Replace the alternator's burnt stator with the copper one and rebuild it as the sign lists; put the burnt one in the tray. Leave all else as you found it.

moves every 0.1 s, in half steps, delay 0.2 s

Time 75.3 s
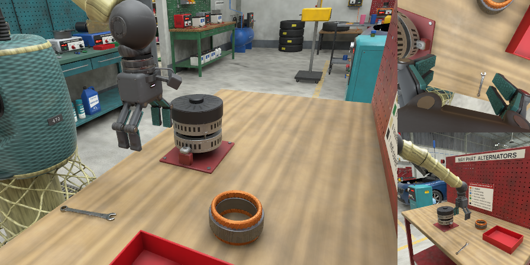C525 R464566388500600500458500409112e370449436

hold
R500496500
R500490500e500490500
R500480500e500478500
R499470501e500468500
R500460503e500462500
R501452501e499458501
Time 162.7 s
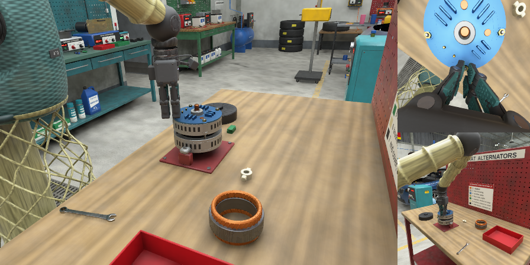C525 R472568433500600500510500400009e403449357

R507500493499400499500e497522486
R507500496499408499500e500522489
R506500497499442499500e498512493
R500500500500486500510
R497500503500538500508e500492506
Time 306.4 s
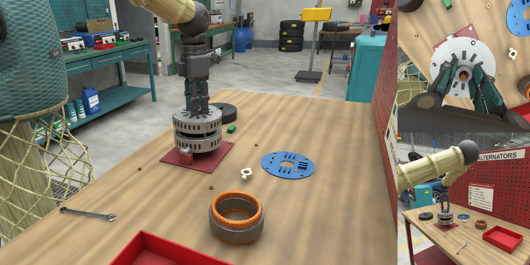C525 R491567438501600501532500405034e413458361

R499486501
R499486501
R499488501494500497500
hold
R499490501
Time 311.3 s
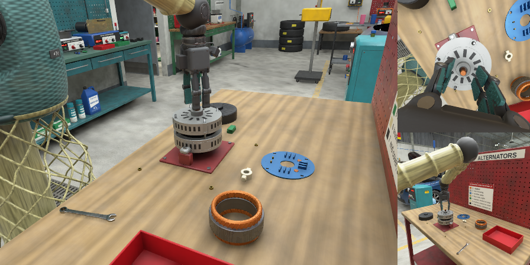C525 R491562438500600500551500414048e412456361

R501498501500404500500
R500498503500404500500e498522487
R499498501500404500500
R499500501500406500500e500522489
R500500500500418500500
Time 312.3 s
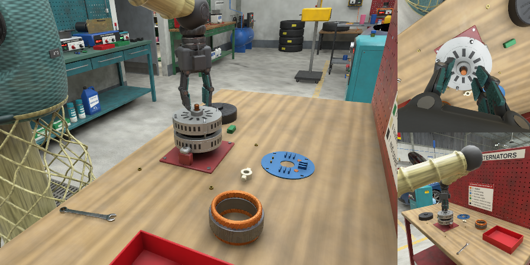C525 R491562438500600501595499532048e412464356

hold
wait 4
R500510500499498501500e506508503
R500520500e507514501
R500526500e507514501
R500524500e507510501
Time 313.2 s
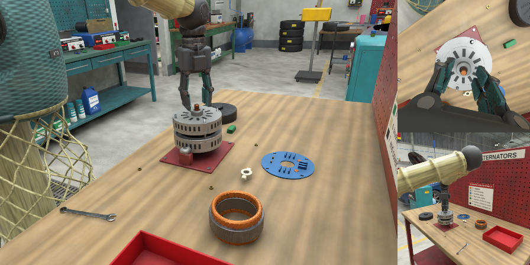C525 R491564438500600500594500533048e413466357

R500520500e506506503
R499516501e504508501
R499510501
hold
R500504500500500500490
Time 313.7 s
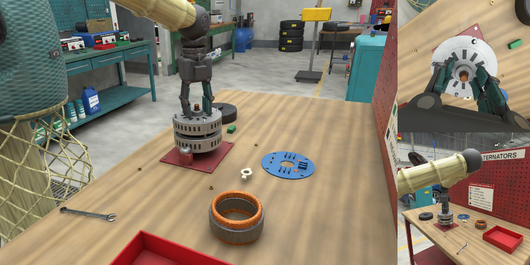C525 R491569438500600500594500533048e414468357

R500504500500500500490
R500504500500500500490
R499504501499500501480
hold
hold
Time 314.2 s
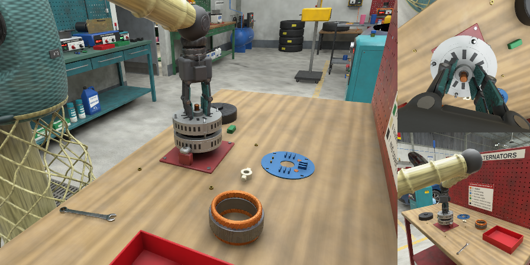C525 R491569438500600500594500533036e414468357

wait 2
R500500500
R500496500500500503500
R500494500
R500490500
hold
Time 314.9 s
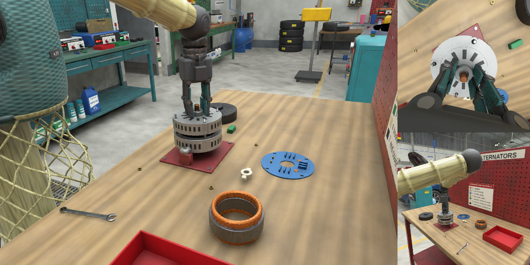C525 R491569438499600500594501533034e414468357

R501488501
R501486501
hold
R499486501
hold
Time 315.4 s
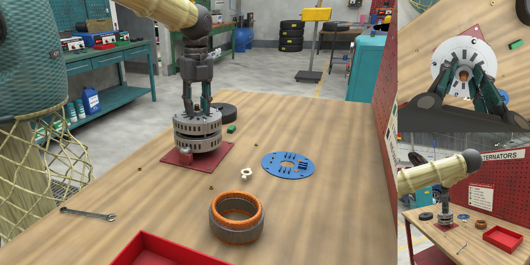C525 R491568438498600500594502533034e415467357

hold
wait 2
R500490503497500500500
R499492504
R499492504496500499500
hold
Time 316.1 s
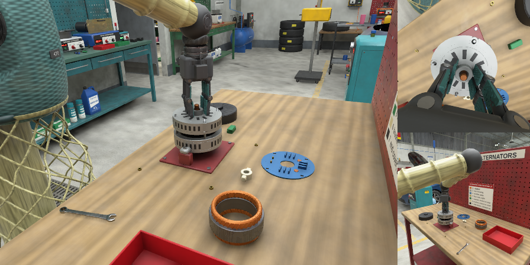C525 R491568438498600500594502533034e414467358

hold
R500492503499500501500
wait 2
R500494503
R500498503
R500500503
R500502503
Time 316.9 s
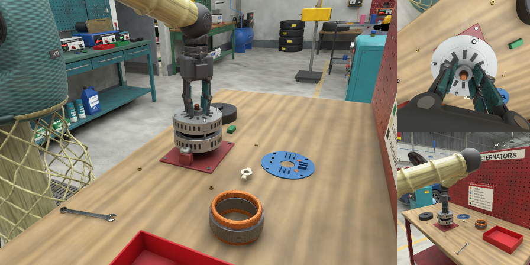C525 R491568438498600498595503532034e415466358

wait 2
R500498503
R500496503
R500494503
hold
R500492503
hold
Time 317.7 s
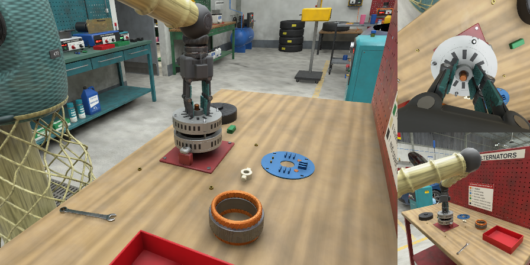C525 R491568438497600498595503533034e415466359

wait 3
R499490501500500497500
hold
R497488503499500496500
hold
R497486503501500496500e493500493
R497486503501500496500e491500492
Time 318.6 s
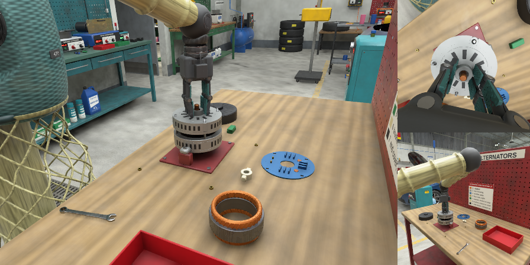C525 R491568438498600497595502532034e415465359

Re493498493
R499488501
R499488501501500496500
hold
hold
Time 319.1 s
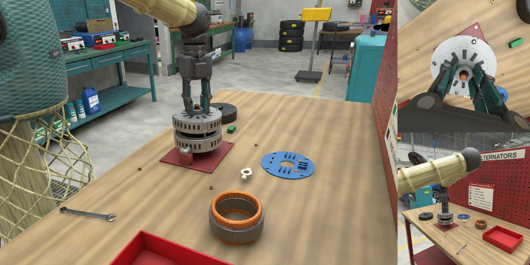C525 R491567438500600497595501532034e415466358

R499490501500500497500
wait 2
R499488501501500496500
R497486500
R497486500
R499486501501500496500
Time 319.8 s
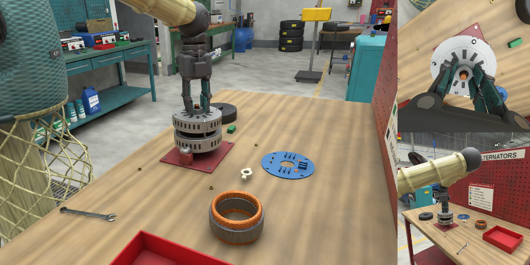C525 R491567438500600497595501533034e414465358

R499486501
R499486501
hold
R497488503
hold
